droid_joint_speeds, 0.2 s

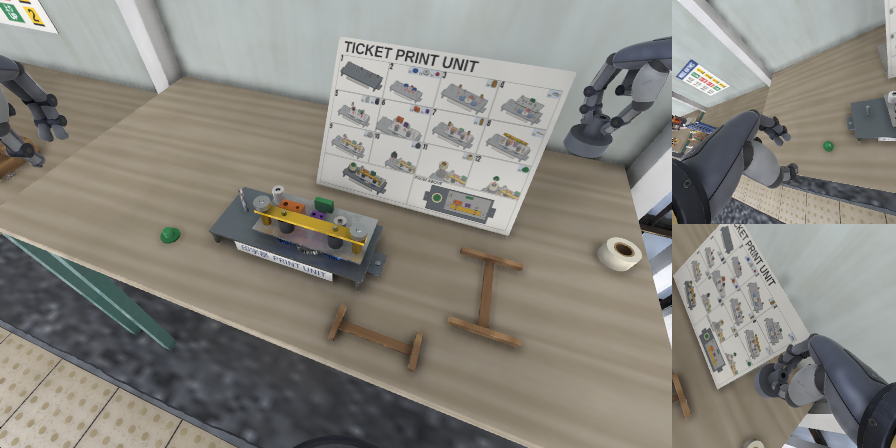R joints 116 73 -99 97 91 -68 12, 567 -405 1095, 1 -1 -100, 98 22 1, 15, tips 15 30 124, 25 60 125, 6 60 125, -10 43 56, -22 41 51. L joints 112 80 -82 121 80 -89 49, 470 350 1133, 0 0 -100, -99 -17 0, 36, tips 15 -21 124, 24 -72 125, 6 -72 125, -10 -40 66, -21 -39 60. Torso joints 666. Base. Head 0 50. Camera 139 -12 1374, 64 1 -77, 0 -100 -1

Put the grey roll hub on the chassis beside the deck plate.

[0.01, 0.07, 0.03, 0.72, -0.08, 0.00, 0.42, 1.00, 0.000, 0.000, 0.000, 0.000, 0.000, 0.000, 0.000, 0.000, 0.000, 0.000, 0.000, 0.000, 0.000, 0.000, 0.000, 0.00, -0.02, 0.00, -0.01, 0.00, 0.00, 0.01, 0.62, 0.000, 0.000, 0.000, 0.000, 0.000, 0.000, 0.000, 0.000, 0.000, 0.000, 0.000, 0.000, 0.000, 0.000, 0.000, 0.000, 0.000, 0.000, 0.00, 0.00, 0.00]
